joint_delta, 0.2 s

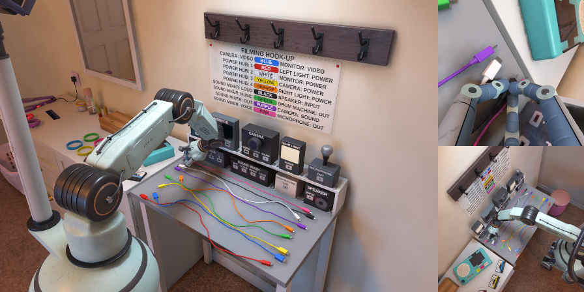R joints -11 68 67 -119 -51 115, 600 300 28, -1 70 -71, 86 37 35, 3, tips 0 -11 146, 4 2 142, -10 9 147. Torso joints 318. Base. Camera -289 -666 863, 65 56 -51, 64 -77 -4

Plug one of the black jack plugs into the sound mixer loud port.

R499480514496497507497t500505498i499499500m508492495 B500500500
